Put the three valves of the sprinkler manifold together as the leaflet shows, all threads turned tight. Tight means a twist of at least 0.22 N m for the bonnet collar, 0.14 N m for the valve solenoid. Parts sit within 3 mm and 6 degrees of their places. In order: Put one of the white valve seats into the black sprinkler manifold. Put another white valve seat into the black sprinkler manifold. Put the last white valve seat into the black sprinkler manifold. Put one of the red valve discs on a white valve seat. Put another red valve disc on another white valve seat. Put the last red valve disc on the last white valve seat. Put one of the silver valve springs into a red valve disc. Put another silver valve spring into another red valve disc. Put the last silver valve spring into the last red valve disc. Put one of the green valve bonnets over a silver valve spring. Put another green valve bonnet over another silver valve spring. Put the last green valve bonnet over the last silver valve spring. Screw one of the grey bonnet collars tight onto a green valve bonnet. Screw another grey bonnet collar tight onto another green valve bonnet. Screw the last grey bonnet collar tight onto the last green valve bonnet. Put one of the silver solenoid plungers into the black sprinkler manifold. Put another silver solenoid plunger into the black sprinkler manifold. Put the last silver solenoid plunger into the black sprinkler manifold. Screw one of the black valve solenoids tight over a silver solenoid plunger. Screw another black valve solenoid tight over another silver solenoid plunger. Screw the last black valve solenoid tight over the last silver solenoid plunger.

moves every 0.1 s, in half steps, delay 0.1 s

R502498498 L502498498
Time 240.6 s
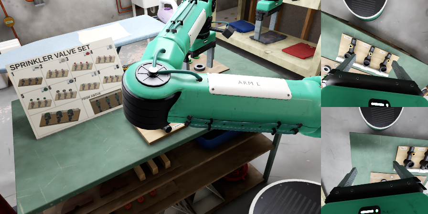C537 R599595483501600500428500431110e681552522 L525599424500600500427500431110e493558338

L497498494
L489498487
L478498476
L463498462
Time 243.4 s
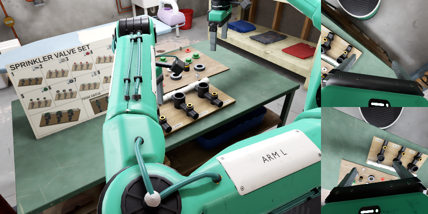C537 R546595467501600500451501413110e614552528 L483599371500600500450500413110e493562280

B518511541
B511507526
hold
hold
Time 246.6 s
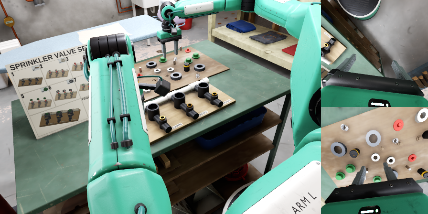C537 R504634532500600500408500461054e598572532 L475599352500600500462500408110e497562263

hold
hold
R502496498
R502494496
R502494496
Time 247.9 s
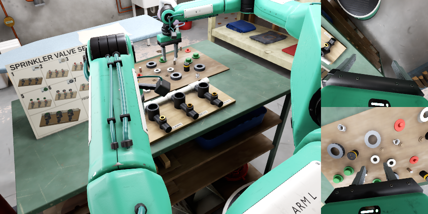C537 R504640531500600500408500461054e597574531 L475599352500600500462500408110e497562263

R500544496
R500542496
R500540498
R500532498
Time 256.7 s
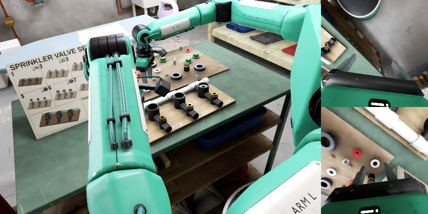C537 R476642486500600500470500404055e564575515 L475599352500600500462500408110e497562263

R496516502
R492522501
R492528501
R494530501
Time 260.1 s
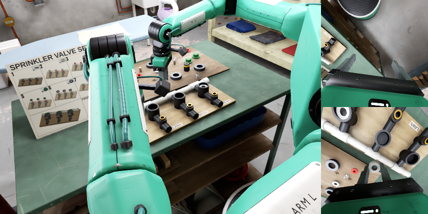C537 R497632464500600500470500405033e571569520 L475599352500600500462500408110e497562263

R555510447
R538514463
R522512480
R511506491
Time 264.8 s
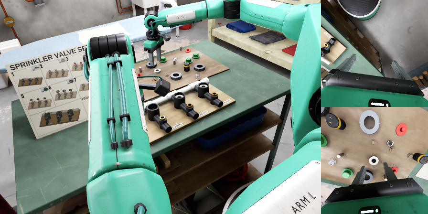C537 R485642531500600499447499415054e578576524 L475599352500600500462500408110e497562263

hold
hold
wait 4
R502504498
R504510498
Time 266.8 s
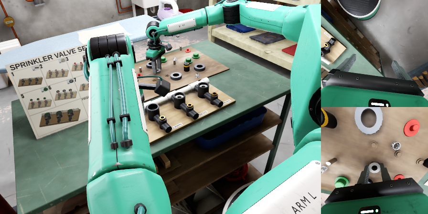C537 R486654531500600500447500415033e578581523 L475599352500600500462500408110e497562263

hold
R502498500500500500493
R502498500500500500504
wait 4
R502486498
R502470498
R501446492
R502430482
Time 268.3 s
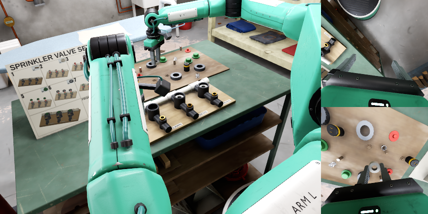C537 R486636523500600500447500415033e579573524 L475599352500600500462500408110e497562263

R499488385
R499492383
R499494383
R499494383e458490474
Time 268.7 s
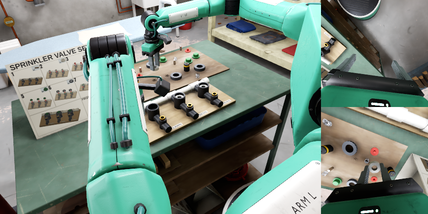C537 R485633496500600500447500415033e573571521 L475599352500600500462500408110e497562263

R501496384e458490472
R499494383
R499494383
R499492385
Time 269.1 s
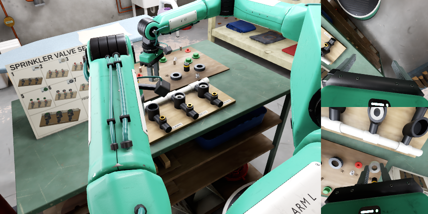C537 R484632470500600500447500415033e564569514 L475599352500600500462500408110e497562263

R501496386
R501498388
R499504401
R500510420
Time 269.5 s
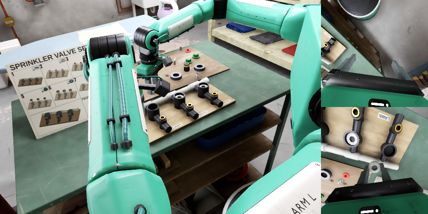C537 R484632448500600500447500415033e555569507 L475599352500600500462500408110e497562263

R501512446
R503510470
R503506488
hold
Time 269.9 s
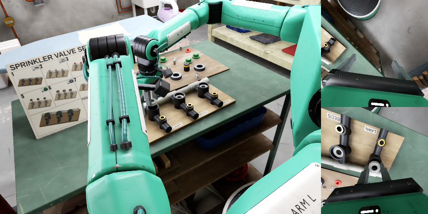C537 R483634435500600500447500415033e549570500 L475599351500600500462500408110e497562263

hold
hold
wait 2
R504498504
hold
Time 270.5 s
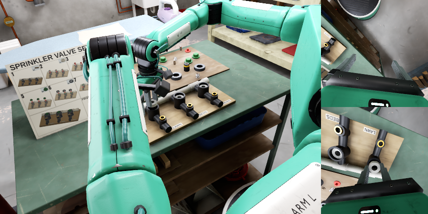C537 R483634435500600500447500415033e549571500 L475599351500600500462500408110e497562263

hold
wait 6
R502500500
R502504500
R502508502
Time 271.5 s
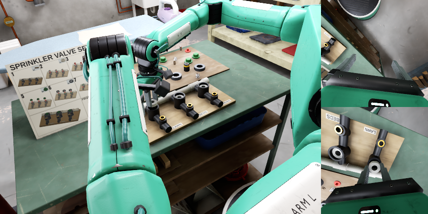C537 R483635435500600500447500415033e549571500 L475599351500600500462500408110e497562263

R502508502
R502508500
R502508500
R504508500
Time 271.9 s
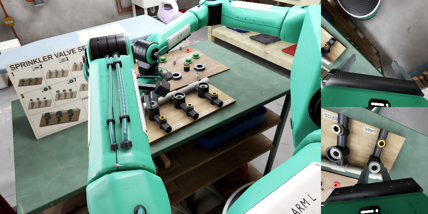C537 R483637435500600500447500415033e549572500 L475599351500600500462500408110e497562263

R504508500
R502506502500500500512
hold
hold
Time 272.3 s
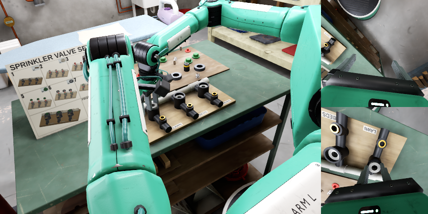C537 R483639435500600500447500415044e549573500 L475599351500600500462500408110e497562263

hold
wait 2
R503490506
R504480516
R508474541
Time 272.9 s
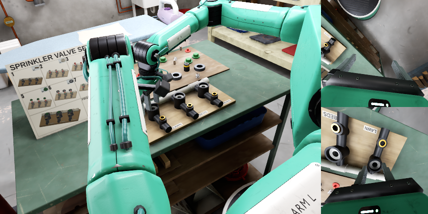C537 R483637436500600500447500415045e550572501 L475599351500600500462500408110e497562263

R510474565500500500494e531484533
R511484593e544488544
R513496612500500500496
R517508620
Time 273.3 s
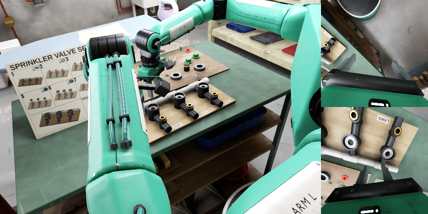C537 R485634452500600500447500415035e556569508 L475599351500600500462500408110e497562263

R514516622500500500495
R514522622
R515524618
R514522608
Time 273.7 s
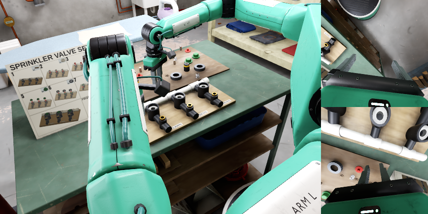C537 R488638479500600500447500415030e570572519 L475599352500600500462500408110e497562263

R511520591e534506519
R508512565
R506506539
R504502516
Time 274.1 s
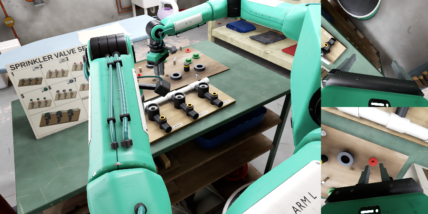C537 R490642496500600499447500415030e578574524 L475599352500600500462500408110e497562263

hold
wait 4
R500498498
hold
R502498498
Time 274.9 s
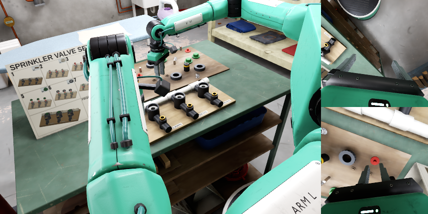C537 R491642497500600500447500415030e579574524 L475599352500600500462500408110e497562263

hold
hold
R502504500
R502510500
R500520498
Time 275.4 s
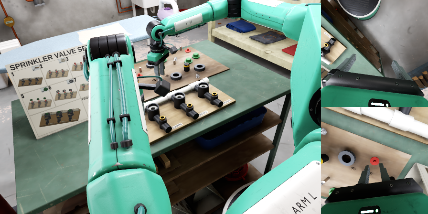C537 R491643497500600500447500415030e579574524 L475599352500600500462500408110e497562263

R500530498
R500534498
R502532498
R502522500
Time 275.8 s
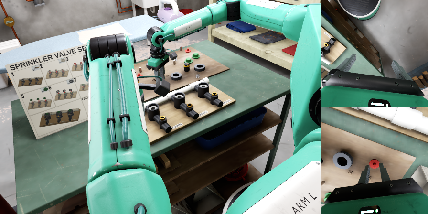C537 R490650497500600500447500415030e578577524 L475599352500600500462500408110e497562263

R502514500
hold
hold
R502498500500500502477
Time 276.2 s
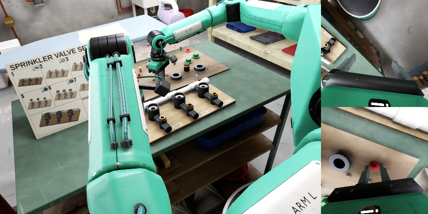C537 R490653497500600500447500415030e578579524 L475599352500600500462500408110e497562263

hold
hold
hold
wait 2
R502486498
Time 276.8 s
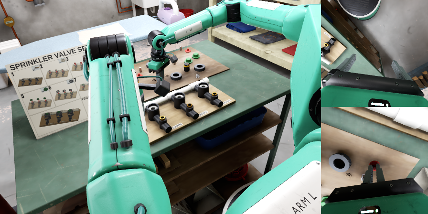C537 R490653497500600500447499415011e578579524 L475599352500600500462500408110e497562263

R502470498
R506448497
R515432491
R532428481
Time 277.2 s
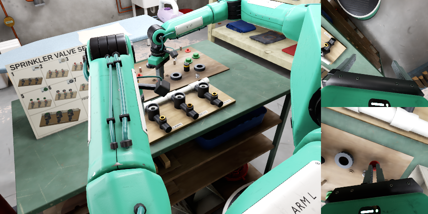C537 R492642496499600500447499415011e580575525 L475599352500600500462500408110e497562263

R551436469e527470513
R570454456500500498500e537472516
R586472446
R594486441
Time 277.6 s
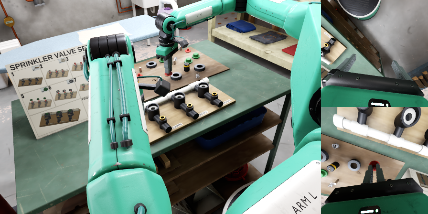C537 R506632487499600500447500415011e589569529 L475599352500600500462500408110e497562263

R596490439
R598494439
R594498441
R583504448e526500506
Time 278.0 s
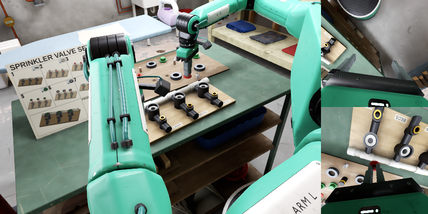C537 R526630474499600500447500415011e599569532 L475599352500600500462500408110e497562263

R568510456e520500506
R547512470
R528512483
R513506491
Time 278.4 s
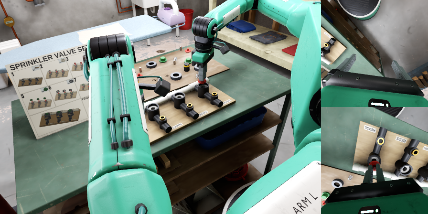C537 R537633467500600500447500415011e602570533 L475599352500600500462500408110e497562263

hold
hold
hold
R502502500
R502506500
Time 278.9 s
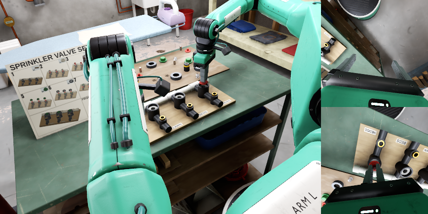C537 R537633467500600500447500415011e602570533 L475599352500600500462500408110e497562263

R500508500
R500508500
R502508500
R502508500
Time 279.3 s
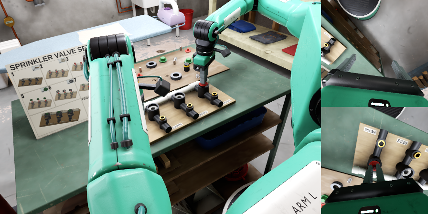C537 R537636467500600500447500415011e602571533 L475599352500600500462500408110e497562263

R502508500
R502510498
R502510498
R502508500
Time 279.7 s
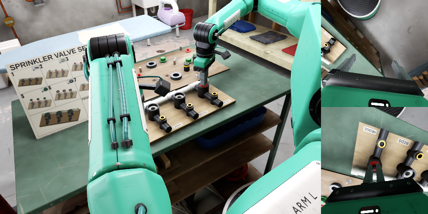C537 R537638467500600500447500415011e602572533 L475599352500600500462500408110e497562263

R500506500500500500510
hold
hold
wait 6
R502488504500502500500
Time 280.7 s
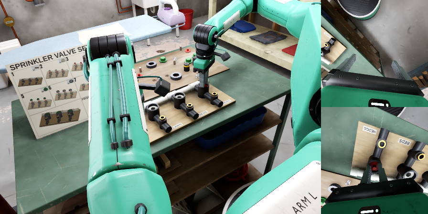C537 R537639467500600500447500415021e601573533 L475599352500600500462500408110e497562263

R501476510500504500500
R501468530500508500500
R499468554500510500500
R496478580500514500500
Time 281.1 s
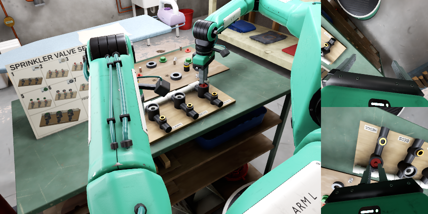C537 R537635470500600500444500417021e604571533 L475599352500600500462500408110e497562263

R496488600500516500500
R496498610500516500500
R495506614500516500503e552500505
R495510616502516500500
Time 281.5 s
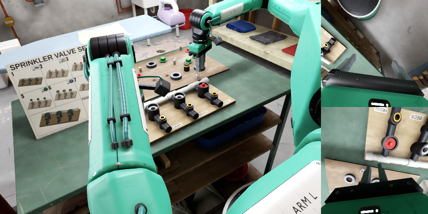C537 R536632490501600499435500424021e617572535 L475599352500600500462500408110e497562263

R495510616502516500504
R495510614502516500500
R495510614502516502500
R495510614502516502500
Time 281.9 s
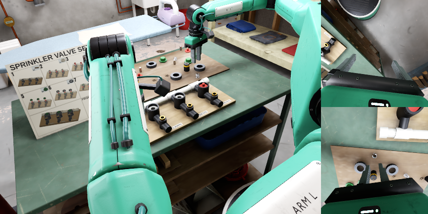C537 R534635519501600499425500433026e626573535 L475599352500600500462500408110e497562263

R495510614502516500503
R493510614502516500500e488498499
R493508614502516500500e478496500
R493508614502516500500
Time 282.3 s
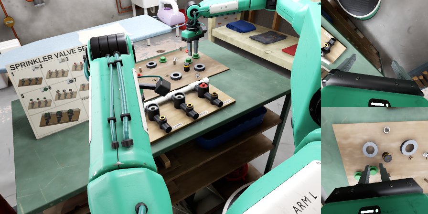C537 R533637542500600499419500442029e626573535 L475599352500600500462500408110e497562263

R495510612502516500500
R493510612502514500500
R493508612502514500500
R492508600502514500500
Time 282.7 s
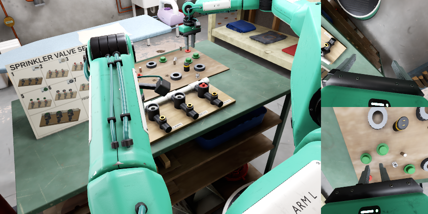C537 R532640570501600499412500453029e616575535 L475599352500600500462500408110e497562263

R494506584502512500500
R494504558502508500500
R497502534502506500500
R499498514
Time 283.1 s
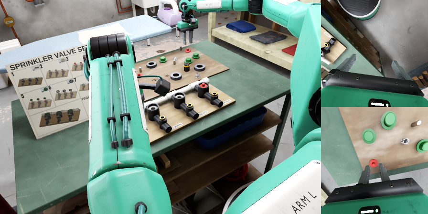C537 R531642587501600499408500460029e606576534 L475599352500600500462500408110e497562263

hold
hold
hold
R500502498
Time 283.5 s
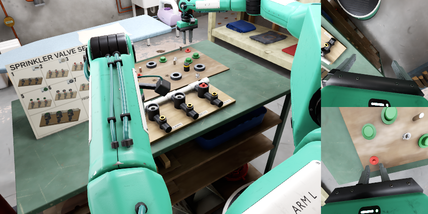C537 R531642588501600499408500461029e606576534 L475599352500600500462500408110e497562263

R500510498
R502520498
R502528498
R502532496
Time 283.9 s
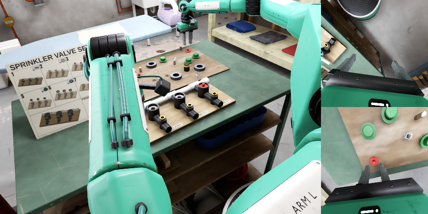C537 R531645588501600500408500461029e606577534 L475599352500600500462500408110e497562263

R502530496
R502522498
R502512498
hold
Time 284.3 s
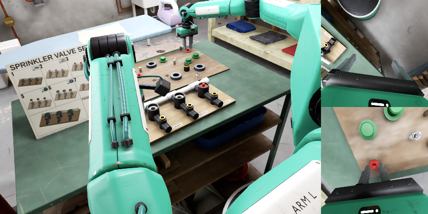C537 R532652588501600500408500461029e605580533 L475599352500600500462500408110e497562263

hold
R502498498502500502478
hold
R502498498500500500500
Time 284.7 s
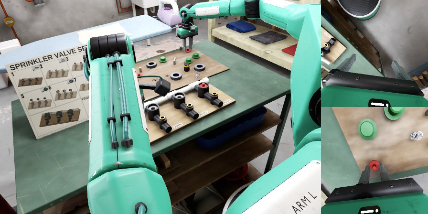C537 R532652588500600500408500461019e606580533 L475599352500600500462500408110e497562263

R500496498
hold
hold
hold
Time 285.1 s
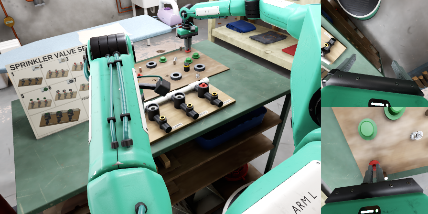C537 R532652588500600500408500461011e605580533 L475599352500600500462500408110e497562263

R502484498
R502468496e500482500
R501446490
R498428478
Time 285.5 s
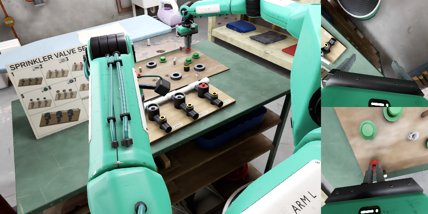C537 R532648588500600500408500461011e606579534 L475599352500600500462500408110e497562263

R496428455
R491438431
R489460409
R484480392
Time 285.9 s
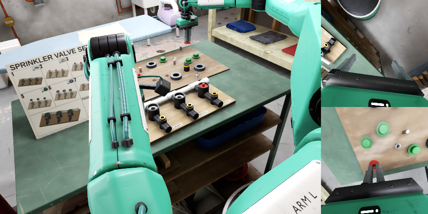C537 R529634574500600501408500461011e614572535 L475599352500600500462500408110e497562263

R483492384
R483494380
R484494378e496492500
R484494378
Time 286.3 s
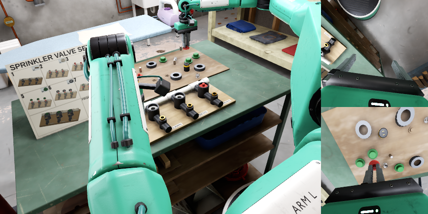C537 R526632552500600501408501461011e618572535 L475599352500600500462500408110e497562263

R483494380
R481496380
R481496380
R484496378e458492494
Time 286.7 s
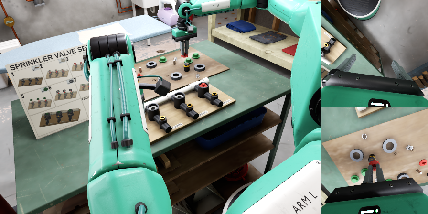C537 R521631522500600501408500461011e613571535 L475599352500600500462500408110e497562263

R483494380498500500500e451488491
R483494380
R483494382
R483496382
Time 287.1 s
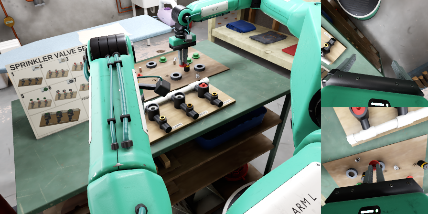C537 R518630500500600501408501461011e606569533 L475599352500600500462500408110e497562263

R483496382
R485496382e424492475
R485498382e422490471
R485500384e419492464
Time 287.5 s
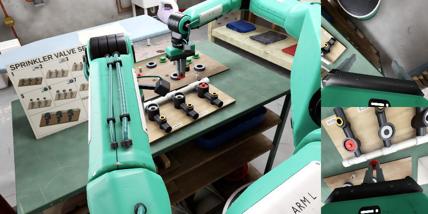C537 R514630474500600501408500461011e590568529 L475599352500600500462500408110e497562263

R485506400
R490512419
R495514445
R497512470
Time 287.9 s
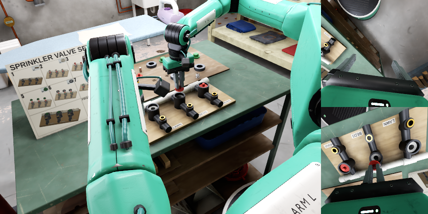C537 R510632453500600501408501461011e574568521 L475599352500600500462500408110e497562263

R499508488
R502502498
hold
hold
hold
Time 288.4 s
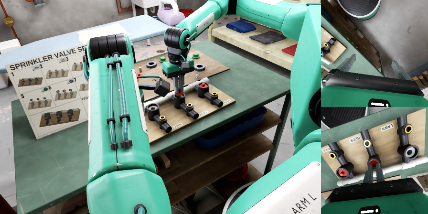C537 R510633451500600500408500461011e571569520 L475599352500600500462500408110e497562263

hold
R502498502
hold
R502500502
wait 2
